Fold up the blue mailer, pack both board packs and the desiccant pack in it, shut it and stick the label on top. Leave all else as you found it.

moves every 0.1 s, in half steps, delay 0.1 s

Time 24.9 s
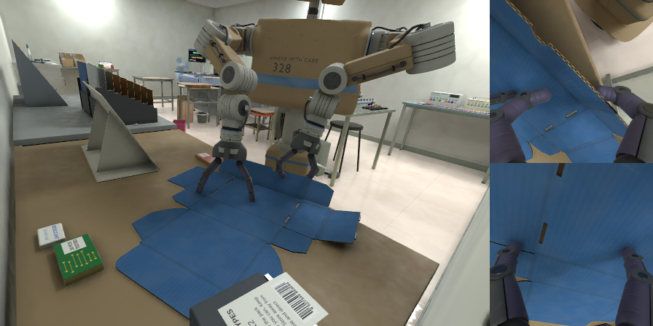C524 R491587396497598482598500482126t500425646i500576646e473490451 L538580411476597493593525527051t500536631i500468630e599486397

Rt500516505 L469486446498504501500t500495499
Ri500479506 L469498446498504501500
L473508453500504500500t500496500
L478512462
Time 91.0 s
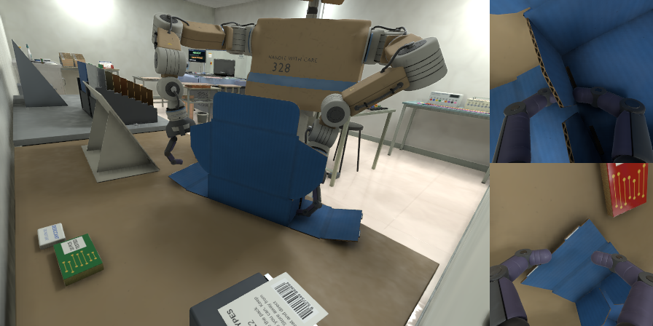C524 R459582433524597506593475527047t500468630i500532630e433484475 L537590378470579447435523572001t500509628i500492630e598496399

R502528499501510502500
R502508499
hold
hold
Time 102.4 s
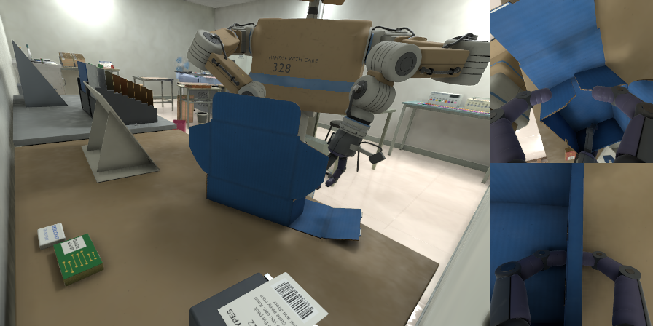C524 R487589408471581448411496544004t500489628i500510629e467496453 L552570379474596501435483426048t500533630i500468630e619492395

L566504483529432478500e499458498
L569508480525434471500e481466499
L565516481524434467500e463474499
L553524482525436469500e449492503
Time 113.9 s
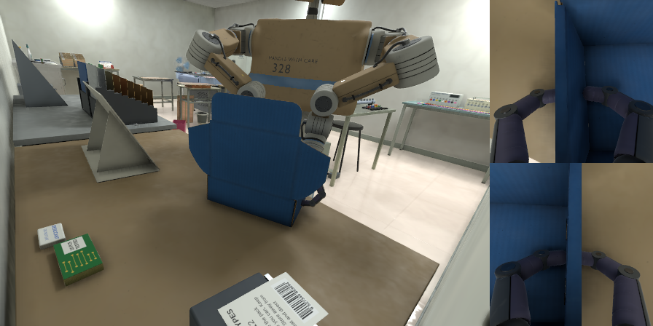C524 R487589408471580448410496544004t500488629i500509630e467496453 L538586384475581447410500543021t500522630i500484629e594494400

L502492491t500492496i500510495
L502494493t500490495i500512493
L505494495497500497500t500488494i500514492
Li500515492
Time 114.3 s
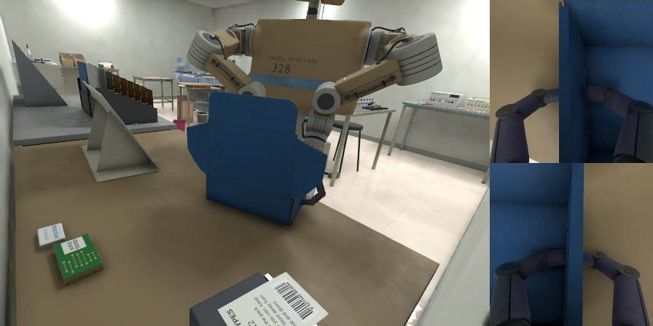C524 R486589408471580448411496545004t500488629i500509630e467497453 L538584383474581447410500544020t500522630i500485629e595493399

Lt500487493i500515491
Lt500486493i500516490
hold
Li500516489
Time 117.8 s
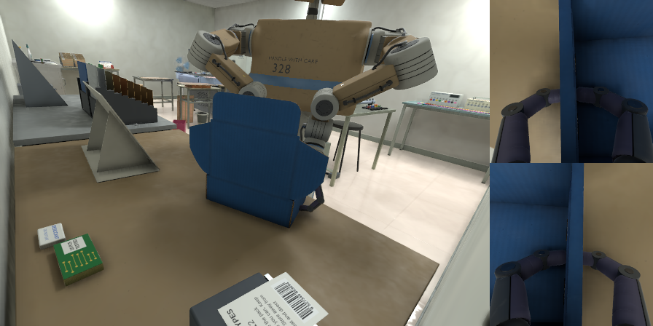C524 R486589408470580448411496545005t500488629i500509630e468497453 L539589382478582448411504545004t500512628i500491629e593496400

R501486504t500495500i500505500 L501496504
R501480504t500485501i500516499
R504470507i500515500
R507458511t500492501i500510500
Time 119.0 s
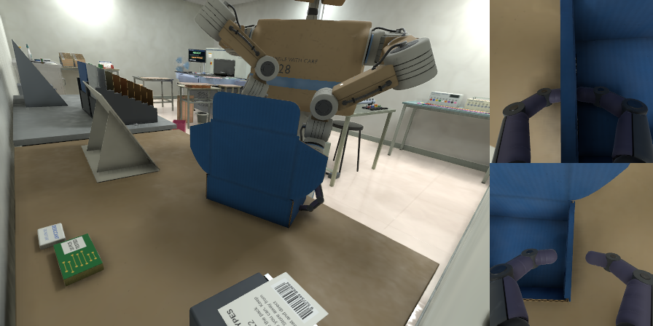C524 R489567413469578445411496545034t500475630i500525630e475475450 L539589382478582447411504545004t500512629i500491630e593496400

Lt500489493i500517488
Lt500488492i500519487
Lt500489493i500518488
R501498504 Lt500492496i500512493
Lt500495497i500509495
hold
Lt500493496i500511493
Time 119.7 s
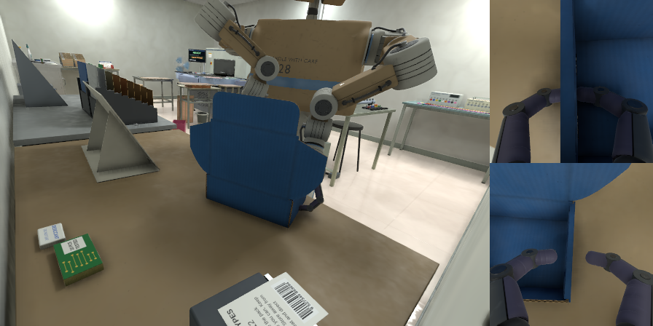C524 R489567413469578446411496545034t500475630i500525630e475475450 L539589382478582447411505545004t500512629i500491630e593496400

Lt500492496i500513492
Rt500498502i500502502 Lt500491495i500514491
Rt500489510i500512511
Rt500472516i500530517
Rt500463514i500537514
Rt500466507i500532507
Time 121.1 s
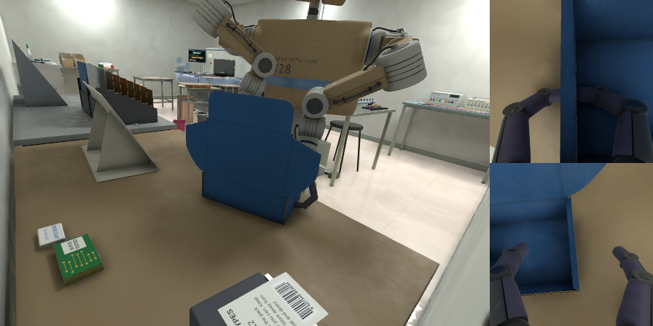C524 R487565419471580448419509558110t500437646i500563647e472473451 L535589386479582447409504542004t500512629i500491630e589497402

R479490553499544463500t500506500i500491500 L462498543500488500500t500489493i500518488
R481490553501546463500t500506500i500495500 L465498540500490500500t500488493i500519487
R481492553503546464500t500500501i500496501 L478500526498494501500t500488492i500520486
R480492549504546466500t500505501i500484500 L492504510
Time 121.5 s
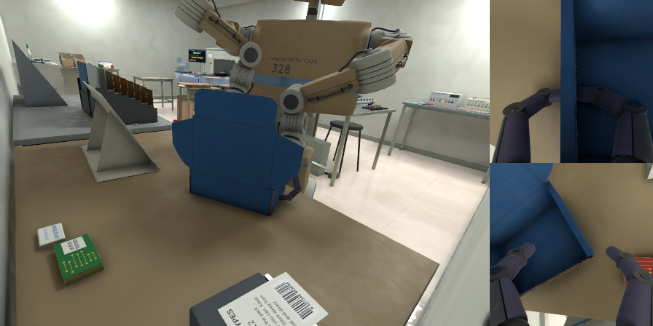C524 R482563430479587456448528581094t500444646i500555647e459470456 L526589394483582445406504535004t500512629i500491630e577501409

R480494549505546466500t500501500i500498500
R478496549508546467500t500503499 L502504501
R478496551510548466500
R479498553510550468500
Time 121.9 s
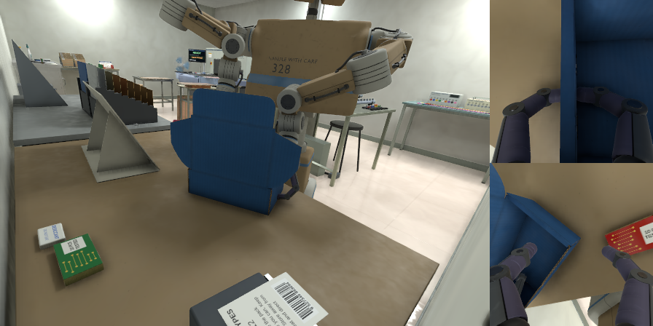C524 R477563440488593466486532594088t500446646i500551647e444469465 L526589394483582445406504534004t500512629i500491630e576501411

R481500553511550470500
R483502552513548472500i500501500e447504566
R481504553514550474500
R483506552514552476500
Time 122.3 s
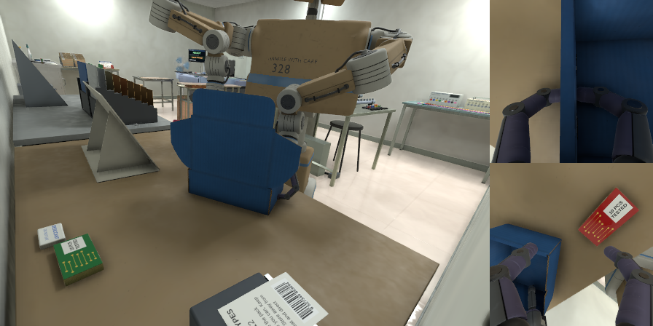C524 R473563451498597477527523594089t500446646i500552647e431470479 L526589394483582445406504534004t500512629i500491630e576501411

R484512552515552478500
R484520550515552479500
R489530538514550484500
R495536522512546489500
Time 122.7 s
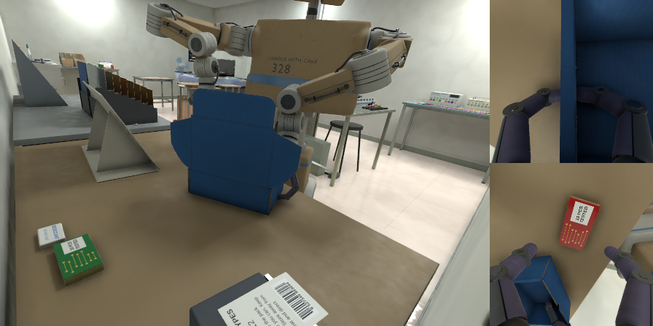C524 R469567462507599487563506577090t500446646i500553647e422474492 L526589394483582445406504534004t500512629i500491630e576501411

R501524510507528494500
hold
hold
hold
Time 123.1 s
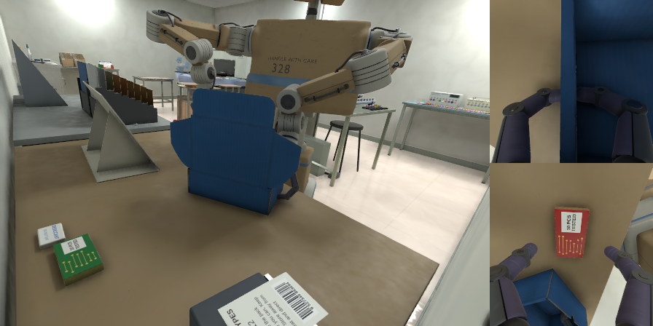C524 R468572464509599490576500566090t500446646i500553647e421478494 L526589395483582445406504534004t500512629i500491630e576501411

hold
hold
R504496499500500500500
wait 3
R503518497t500505500i500496500
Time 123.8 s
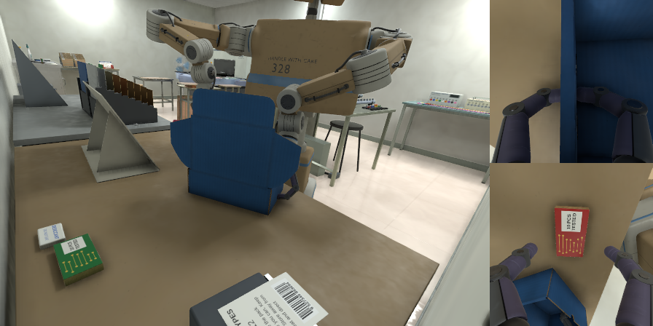C524 R469572463509599490575500566090t500446646i500553647e421478494 L526589395483582445406504534004t500512629i500491630e576501411

R507540494500502500500e504524483
R509552494t500505500i500496500
R509552494i500496500
R507542496i500495500
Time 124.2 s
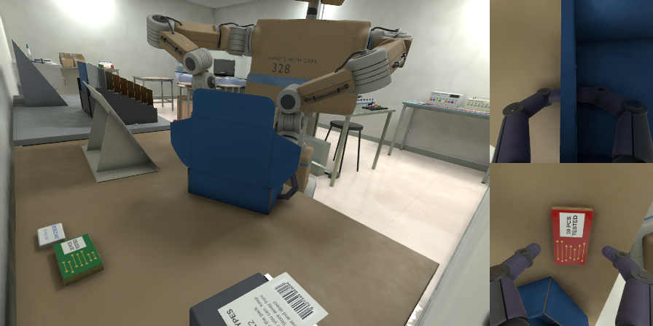C524 R470581462509599490576500565081t500451646i500549647e422482491 L526589395483582445406504534004t500512629i500491630e576501411

R506530498t500497500
R502514499i500495500
Ri500495500
Ri500495500
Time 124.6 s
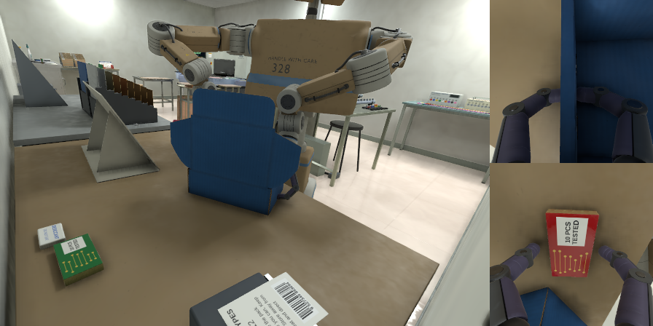C524 R470587462509599490576500565078t500450646i500545647e423488489 L526589395483582445406504534004t500512629i500491630e576501411

Ri500495500
Ri500495500
Ri500495500
Ri500495500
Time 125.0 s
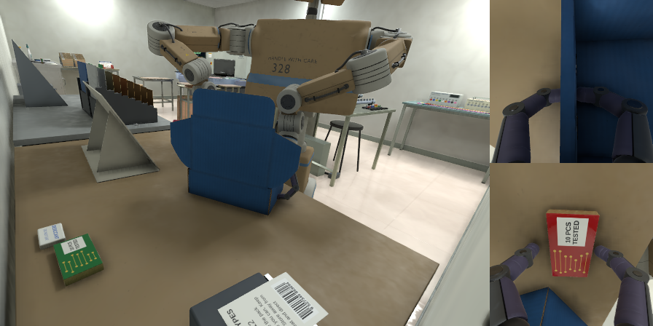C524 R470586462509599490576500565073t500449646i500538647e423488490 L526589395483582445406504534004t500512629i500491630e576501411

Ri500495500
Ri500495500
Ri500499500
Rt500507500i500494499
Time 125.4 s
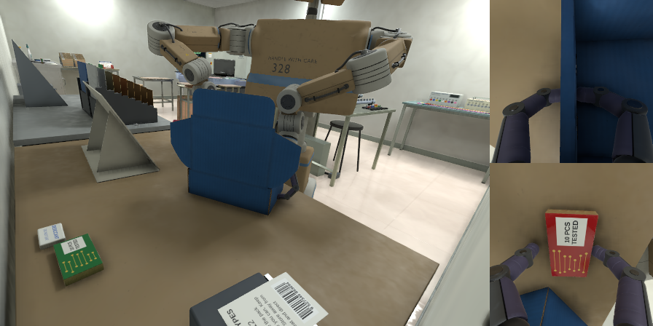C524 R470586462509599490576500565068t500449646i500533647e423488490 L526589395483582445406504534004t500512629i500491630e576501411

Rt500514500i500486497
Rt500519499i500478494
Rt500516499i500480494
Rt500518497i500478493
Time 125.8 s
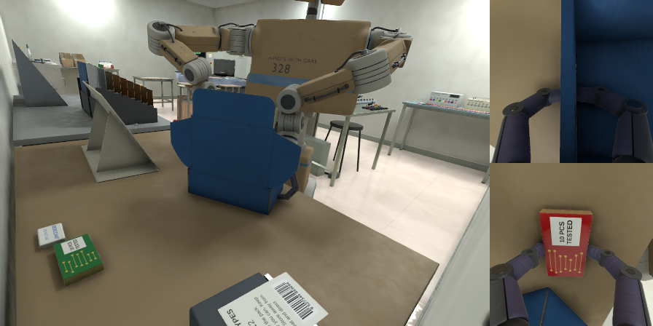C524 R470586462509599490576500565051t500459646i500526645e423488490 L526589395483582445406504534004t500512629i500491630e576501411

hold
hold
Ri500477493
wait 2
R502492501
R502486501
R502478501
R503470503
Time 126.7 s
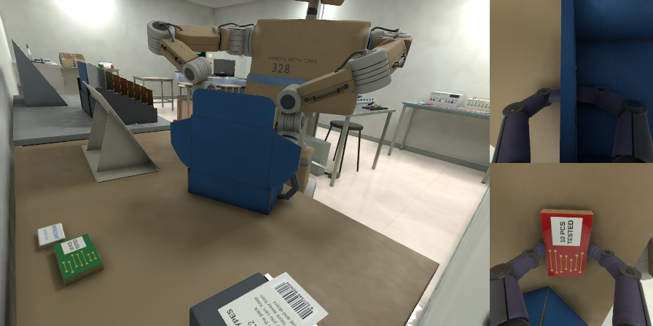C524 R470585462509599490576500565050t500460646i500526646e423487490 L526589395483582445406504534004t500512629i500491630e576501411

R501456502
R501444498500498500500
R515432478501492502500
R529424453501486504500e530438449
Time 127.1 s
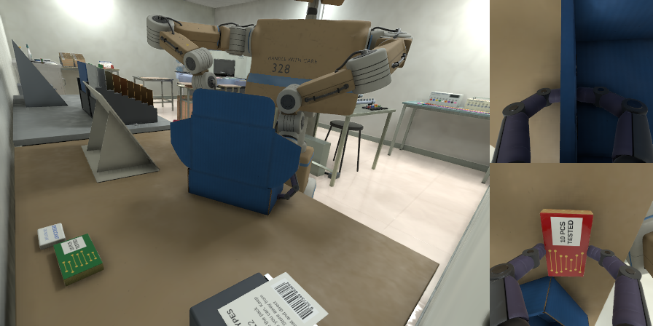C524 R470577462509599489576500565050t500460646i500526646e422482491 L526589395483582445406504534004t500512629i500491630e576501411

R543426427501480504500e546436430
R552432408501478504500
R556442397501476504500
R554450391501476502500
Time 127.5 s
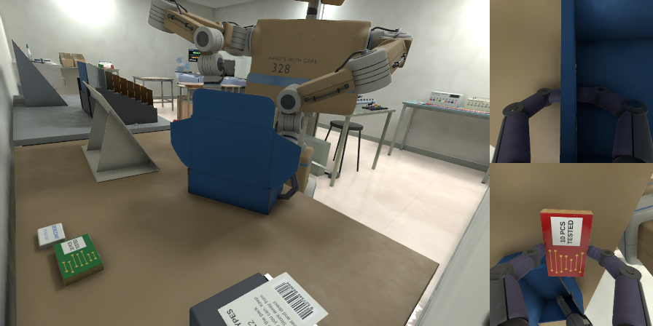C524 R478563448508599491567501575050t500460646i500526646e431470478 L526589395483582445406504534004t500512629i500491630e576501411

R548462384499472498500
R542474384499468496500
R539486389499468496500
R537500404497474497500
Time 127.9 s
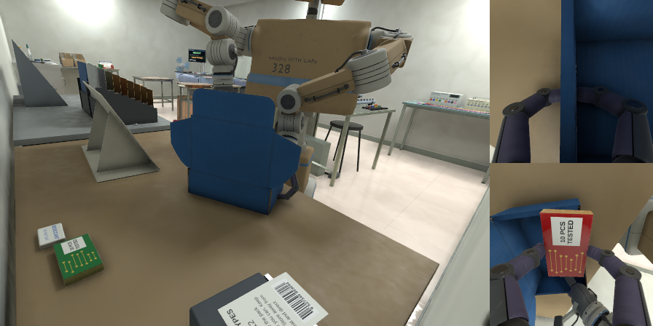C524 R488555424510599494550500587050t500460646i500526646e447465464 L526589395483582445406504534004t500512629i500491630e576501411

R529518428497478497500
R516532457498484499500
R505524480496492501500
hold
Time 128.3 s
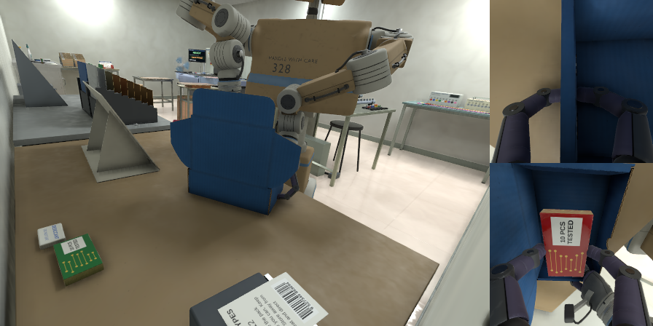C524 R495558408514599496534499594050t500460646i500526646e460469456 L526589395483582445406504534004t500512629i500491630e576501411

hold
hold
hold
hold
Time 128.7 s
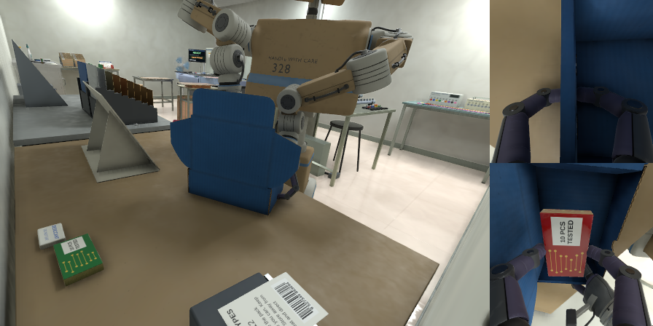C524 R495560407513599495534500594050t500460646i500526646e461470455 L526589395483582445406504534004t500512629i500491630e576501411

hold
R501498504
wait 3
R505516513500502500500
R508540525500504500500e496520499
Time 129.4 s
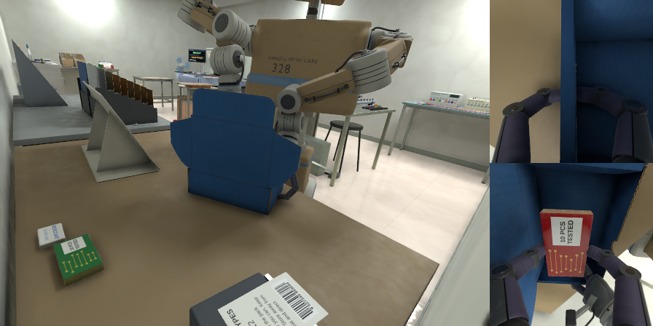C524 R495560407513599495534500594050t500460646i500526646e461470455 L526589395483582445406504534004t500512629i500491630e576501411

R507566521
R502580508
R502580501
R502568501
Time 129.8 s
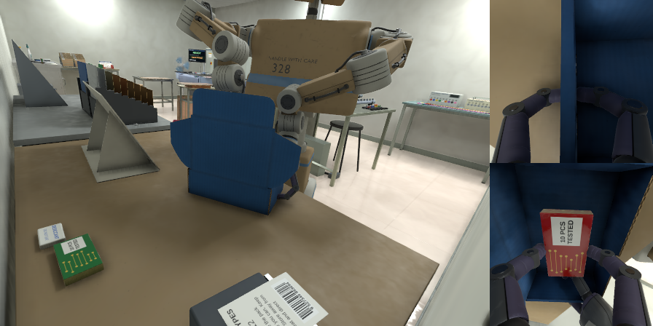C524 R496573410513599495535500594050t500460646i500526646e460477454 L526589395483582445406504534004t500512629i500491630e576501411

R501550502
R501534502
R501514502
hold
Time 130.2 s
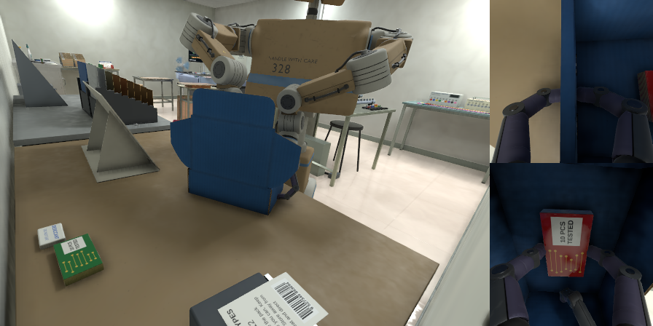C524 R496585410513599495535500594050t500460646i500526646e463486453 L526589395483582445406504534004t500512629i500491630e576501411

hold
R501496502
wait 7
Rt500515498i500478493
R501498502t500507499i500489497 L502500499t500488493i500520485
R501500502t500499500i500500501 L502498499
Rt500498500i500502500
R501498502t500496500i500504500
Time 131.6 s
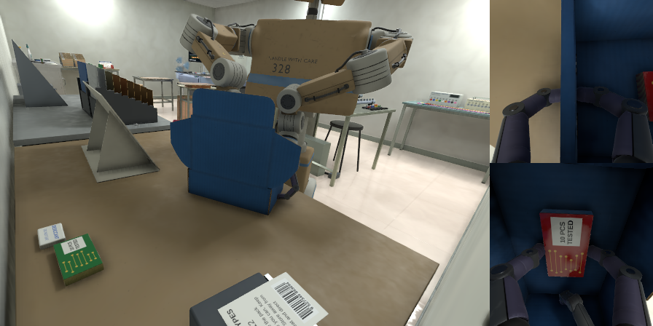C524 R496586410513599495535500594053t500458646i500528646e462486453 L526589395483582445406504534004t500512629i500491630e576501411

R502490501t500489500i500518500
R503482503t500480500i500529500
R501468504t500487500i500523500
R501456502t500497500
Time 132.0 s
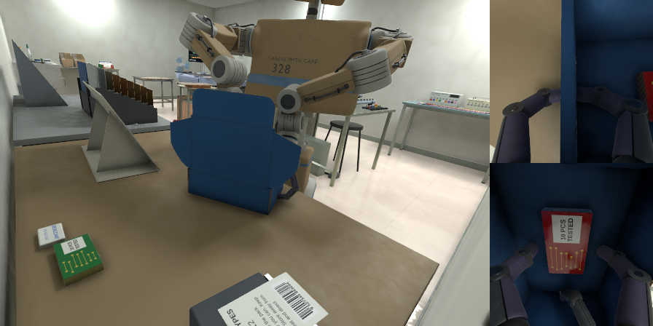C524 R496584410513599495535500594087t500443646i500547647e462485454 L526589395483582445406504534004t500512629i500491630e576501411

R503440503i500507499
R503428503i500506499 L504498501
R501418504i500506499
R501418502i500503500
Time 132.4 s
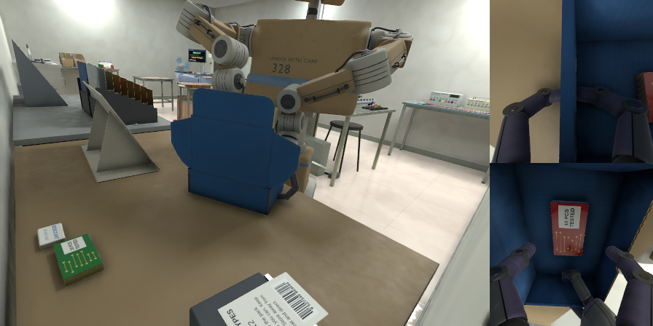C524 R496571410513599495535500594095t500444646i500555647e460478455 L526589395483582445406504535004t500512629i500491630e576501411

R502446501i500499500
R502480501 L502498499
Lt500490495i500518487
Lt500489494i500519486
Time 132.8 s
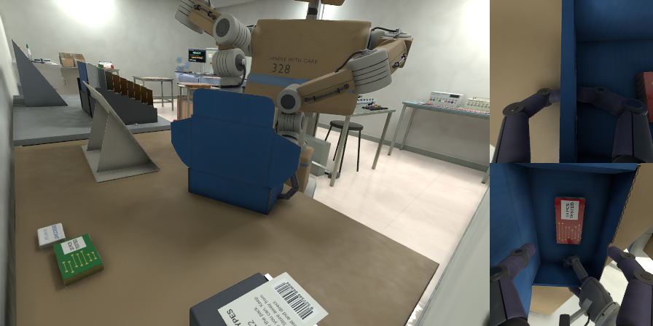C524 R496562410513599495535500594095t500444646i500556646e459471456 L526589395483582445406504535004t500512629i500491630e576501411

Lt500488493i500520485 B500500501
B501499507
Lt500489494i500519486 B504497520
Lt500488493i500520485 B507495535
B509493549
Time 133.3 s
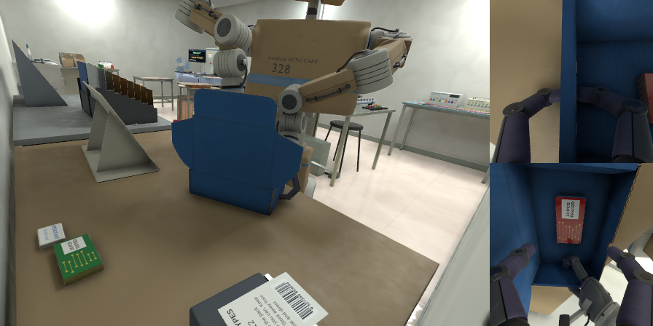C524 R497562409513599495533500594095t500444646i500556646e459471453 L528589394485582444405504532004t500512629i500491630e577501411

R502498501 B510492559
B512491568
B513491572
B514490575
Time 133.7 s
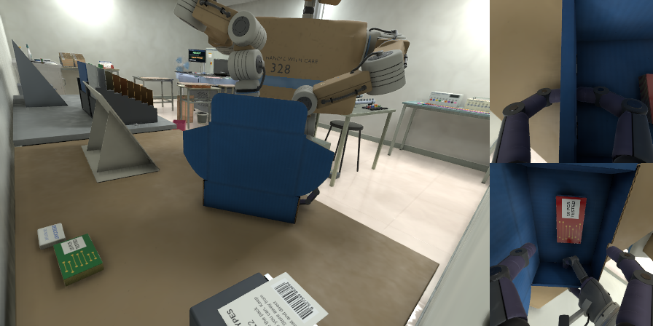C524 R508562397514599498517500599095t500444646i500556646e464471435 L541589387494582443401504516004t500512629i500491630e587501413

B514490575
B513491569
B511492562
B510492554
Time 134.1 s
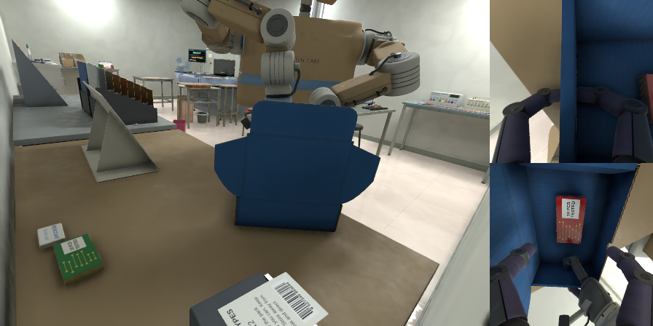C524 R526562386514599501495500600095t500444646i500556646e474471413 L560589383507582443400504495004t500512629i500491630e599501418

B507494540
B505496528
B502499512
hold
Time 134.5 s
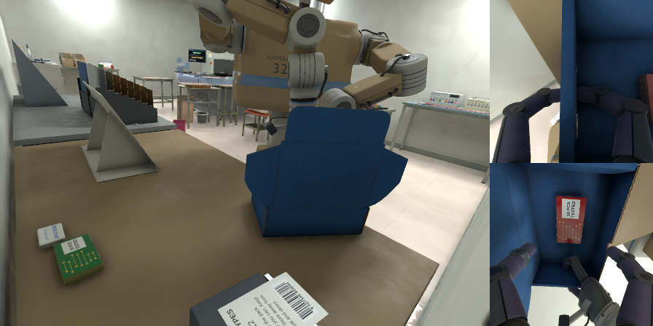C524 R537562381514599502483500598095t500444646i500556646e482471401 L571589382514582444402504482004t500512629i500491630e606501422

hold
hold
Lt500489494i500518487
Lt500488493i500520485
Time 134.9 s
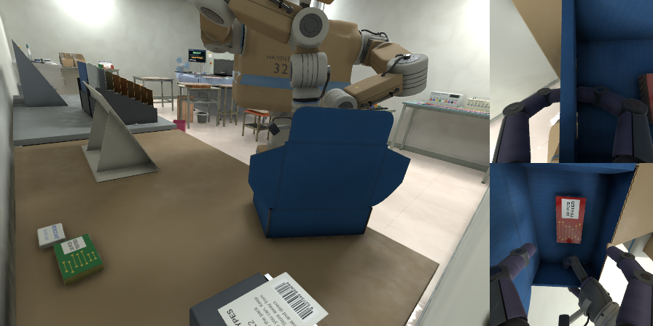C524 R538562381514599502482500598095t500444646i500556646e483471401 L572589382514582444402504481004t500512629i500491630e606501422

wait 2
R474490503499496502500t500489500i500510500
R445482504495492505500t500484501i500516501
R418482511491488506500i500516500
R399484518490486509500t500493500i500510500
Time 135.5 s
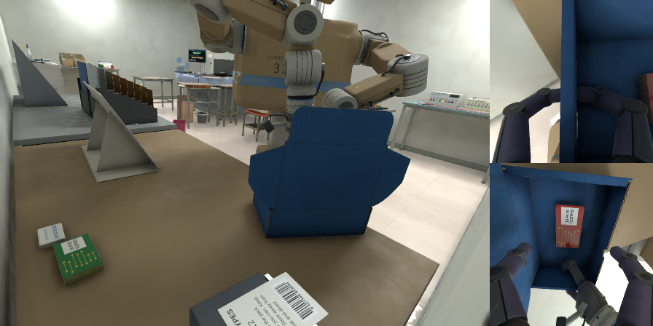C524 R532561381512599501479501598113t500435647i500564647e478469401 L572589382514582444402504481004t500512629i500491630e606501422

R386492513487482514500t500496499
R379498503486482516500t500497499
R381504481486482518500e442484517
R385508464485482521500e452494515
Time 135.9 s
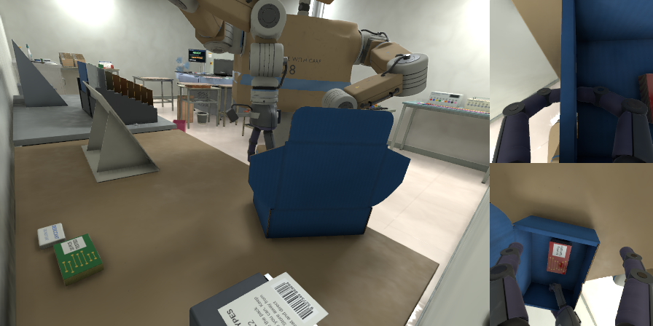C524 R509559382505600492467509594126t500426646i500574647e460465403 L572589382514582444402504481004t500512629i500491630e606501422

R394510449485482522500e463506510
R396510440486484524500e467518507
R398508434486486526500e476518504
R399506431486486526500e484526500
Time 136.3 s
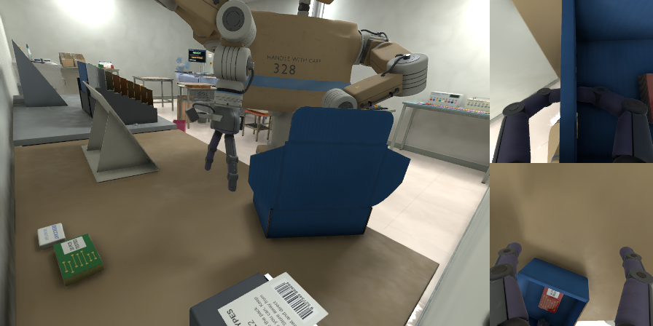C524 R488561372493598483455512589126t500425646i500574647e451465405 L572589382514582444402504481004t500512629i500491630e606501422

R399502431487486528500e487526499
R398498434489486528500e487528499
R395496437491486529500e488526501
R398502442492486527500e489534499
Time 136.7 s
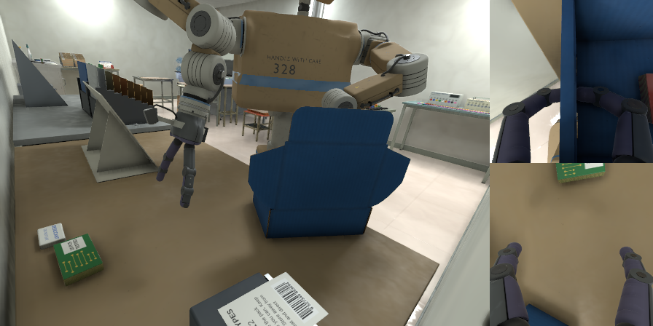C524 R463563355476593472443510581126t500425646i500574647e446470406 L572589382514582444402504481004t500512629i500491630e606501422

R412522448493486522500e489548499
R427542457495488520500e498558494
R450550467498490515500
R471544477498492509500
